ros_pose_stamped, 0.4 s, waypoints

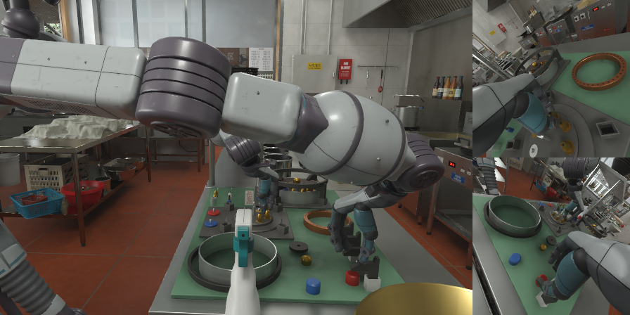R 855 -187 97, 3 -3 -100, -37 93 -4, 45, tips 21 26 153, 30 91 155, 6 91 155. L 721 168 65, 2 2 -100, -60 -80 -3, 1, tips 21 -43 152, 24 -73 154, 9 -56 79. Camera 530 -848 466, 8 97 -22, 100 -9 1
right_pose: {position: {x: 0.8548, y: -0.1871, z: 0.0966}, orientation: {x: -0.187, y: 0.982, z: -0.018, w: 0.013}}
right_gripper: {position: 0.0448}
right_thumb: {thumb_x: 0.0211, thumb_y: 0.0257, thumb_z: 0.1526}
right_index: {index_x: 0.0297, index_y: 0.0908, index_z: 0.1548}
right_middle: {middle_x: 0.0059, middle_y: 0.0910, middle_z: 0.1548}
left_pose: {position: {x: 0.7214, y: 0.1681, z: 0.0649}, orientation: {x: -0.948, y: 0.317, z: -0.006, w: 0.013}}
left_gripper: {position: 0.0005}
left_thumb: {thumb_x: 0.0211, thumb_y: -0.0432, thumb_z: 0.1523}
left_index: {index_x: 0.0241, index_y: -0.0726, index_z: 0.1542}
left_middle: {middle_x: 0.0086, middle_y: -0.0556, middle_z: 0.0791}

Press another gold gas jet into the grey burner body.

right_pose: {position: {x: 0.8543, y: -0.1880, z: 0.0633}, orientation: {x: -0.195, y: 0.981, z: 0.009, w: -0.002}}
right_gripper: {position: 0.0500}
right_thumb: {thumb_x: 0.0201, thumb_y: 0.0208, thumb_z: 0.1546}
right_index: {index_x: 0.0297, index_y: 0.0912, index_z: 0.1549}
right_middle: {middle_x: 0.0059, middle_y: 0.0909, middle_z: 0.1549}
left_pose: {position: {x: 0.7257, y: 0.1673, z: 0.0382}, orientation: {x: -0.948, y: 0.317, z: -0.003, w: 0.013}}
left_gripper: {position: 0.0000}
left_thumb: {thumb_x: 0.0234, thumb_y: -0.0663, thumb_z: 0.1442}
left_index: {index_x: 0.0281, index_y: -0.0504, index_z: 0.1452}
left_middle: {middle_x: 0.0086, middle_y: -0.0556, middle_z: 0.0781}
